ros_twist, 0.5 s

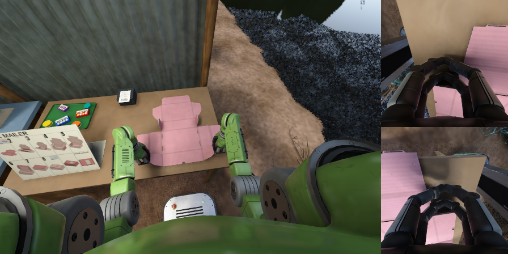R 389 -213 36, -17 15 -97, -99 -1 17, 0, tips 18 -5 146, 18 4 146, -18 5 146, -18 -5 146. L 384 212 35, -17 -15 -97, 98 1 -17, 0, tips 18 5 146, 18 -4 146, -18 -5 146, -18 5 146. Base. Camera 103 -9 819, 52 -7 -85, -14 -99 0

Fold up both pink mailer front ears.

right_twist: {linear: {x: -0.002, y: 0.082, z: 0.042}, angular: {x: 0.16, y: -0.03, z: -0.03}}
right_gripper: {position: 0.000}
right_thumb: {thumb_x: 0.000, thumb_y: 0.000, thumb_z: 0.000}
right_index: {index_x: 0.000, index_y: 0.000, index_z: 0.000}
right_middle: {middle_x: 0.000, middle_y: 0.000, middle_z: 0.000}
right_ring: {ring_x: 0.000, ring_y: 0.000, ring_z: 0.000}
left_twist: {linear: {x: -0.001, y: -0.083, z: 0.042}, angular: {x: -0.15, y: -0.04, z: 0.03}}
left_gripper: {position: 0.000}
left_thumb: {thumb_x: 0.000, thumb_y: 0.000, thumb_z: 0.000}
left_index: {index_x: 0.000, index_y: 0.000, index_z: 0.000}
left_middle: {middle_x: 0.000, middle_y: 0.000, middle_z: 0.000}
left_ring: {ring_x: 0.000, ring_y: 0.000, ring_z: 0.000}
cmd_vel: {linear: {x: 0.000, y: 0.000}, angular: {z: 0.000}}
